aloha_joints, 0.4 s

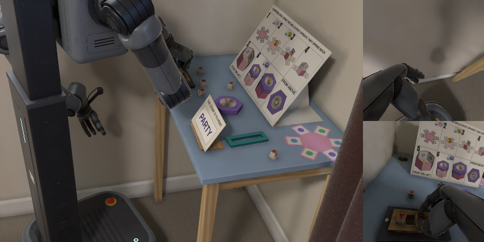R joints 27 7 -71 96 -11 -97 121, 454 106 828, 15 28 -95, 78 -62 -6, 3, tips 16 32 123, 24 58 125, 6 44 64, -14 43 57. L joints -45 12 -21 82 -30 -25 134, 168 255 527, 31 -49 -81, -7 -87 50, 96, tips 17 13 122, 29 -106 123, 6 -107 125, -18 -107 121. Torso joints 681. Camera -363 -1131 1609, 46 68 -57, 85 -53 5
[-0.777, 0.212, -0.370, 1.436, -0.517, -0.429, 2.337, 1.00, 0.017, 0.013, 0.122, 0.029, -0.106, 0.123, 0.006, -0.107, 0.125, -0.018, -0.107, 0.121, 0.472, 0.122, -1.242, 1.671, -0.185, -1.695, 2.110, 0.03, 0.016, 0.032, 0.123, 0.024, 0.058, 0.125, 0.006, 0.044, 0.064, -0.014, 0.043, 0.057, 0.681]

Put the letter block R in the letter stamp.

[-0.778, 0.212, -0.370, 1.436, -0.517, -0.429, 2.337, 1.00, 0.017, 0.013, 0.122, 0.029, -0.106, 0.124, 0.006, -0.107, 0.125, -0.018, -0.107, 0.121, 0.469, 0.122, -1.245, 1.660, -0.187, -1.683, 2.115, 0.00, 0.019, 0.039, 0.121, 0.024, 0.051, 0.122, 0.006, 0.044, 0.064, -0.014, 0.043, 0.056, 0.681]
